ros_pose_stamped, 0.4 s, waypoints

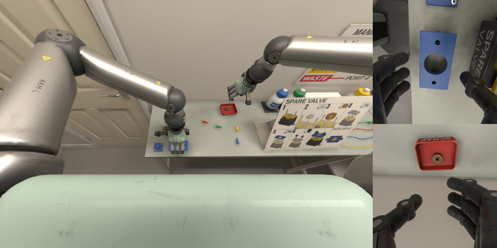R 597 -276 169, 36 -3 -93, -9 99 -6, 35, tips 0 -27 145, 23 25 146, 0 26 147, -23 25 146. L 357 41 72, -3 1 -100, 100 1 -3, 71, tips 0 45 145, 23 -44 147, 0 -43 147, -23 -44 146. Base. Head 0 60. Camera 122 -2 678, 50 0 -87, 0 -100 0
right_pose: {position: {x: 0.5970, y: -0.2761, z: 0.1689}, orientation: {x: -0.051, y: 0.982, z: -0.023, w: 0.182}}
right_gripper: {position: 0.0354}
right_thumb: {thumb_x: 0.0000, thumb_y: -0.0271, thumb_z: 0.1451}
right_index: {index_x: 0.0230, index_y: 0.0252, index_z: 0.1461}
right_middle: {middle_x: 0.0000, middle_y: 0.0260, middle_z: 0.1470}
right_ring: {ring_x: -0.0230, ring_y: 0.0246, ring_z: 0.1462}
left_pose: {position: {x: 0.3565, y: 0.0412, z: 0.0721}, orientation: {x: -0.702, y: -0.712, z: 0.008, w: 0.013}}
left_gripper: {position: 0.0709}
left_thumb: {thumb_x: 0.0000, thumb_y: 0.0451, thumb_z: 0.1446}
left_index: {index_x: 0.0230, index_y: -0.0436, index_z: 0.1465}
left_middle: {middle_x: 0.0000, middle_y: -0.0434, middle_z: 0.1466}
left_ring: {ring_x: -0.0230, ring_y: -0.0436, ring_z: 0.1464}
base: {forward: 0.0000, left: 0.0000, turn_left: 0.000}
head: {pan: 0.000, tilt: 1.049}

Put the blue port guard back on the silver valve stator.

right_pose: {position: {x: 0.5975, y: -0.2760, z: 0.1687}, orientation: {x: -0.051, y: 0.982, z: -0.024, w: 0.182}}
right_thumb: {thumb_x: 0.0000, thumb_y: -0.0272, thumb_z: 0.1451}
right_index: {index_x: 0.0230, index_y: 0.0253, index_z: 0.1460}
right_middle: {middle_x: 0.0000, middle_y: 0.0263, middle_z: 0.1474}
right_ring: {ring_x: -0.0230, ring_y: 0.0249, ring_z: 0.1463}
left_pose: {position: {x: 0.3583, y: 0.0410, z: 0.0713}, orientation: {x: -0.702, y: -0.712, z: 0.009, w: 0.013}}
left_gripper: {position: 0.0715}
left_thumb: {thumb_x: 0.0000, thumb_y: 0.0450, thumb_z: 0.1446}
left_index: {index_x: 0.0230, index_y: -0.0433, index_z: 0.1465}
left_middle: {middle_x: 0.0000, middle_y: -0.0431, middle_z: 0.1466}
left_ring: {ring_x: -0.0230, ring_y: -0.0433, ring_z: 0.1464}
base: {forward: -0.0001, left: 0.0000, turn_left: 0.000}
head: {pan: -0.002, tilt: 1.046}
